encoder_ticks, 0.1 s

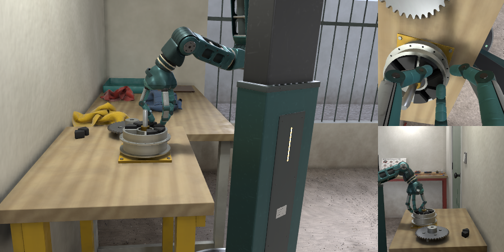R joints -89 -18 125 -27 -78 -137, 130 237 102, -1 0 -100, -70 -71 1, 36, tips 0 -26 152, 22 13 152, -23 13 152. Torso joints 811. Base. Camera -690 750 346, 77 -58 -27, -60 -80 3
1031,1844,3471,1742,1163,489,36,0,-26,152,22,13,152,-23,13,152,811,0,0,2048

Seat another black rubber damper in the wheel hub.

1035,1846,3445,1743,1182,494,38,0,-29,153,23,13,153,-23,13,153,811,0,0,2048
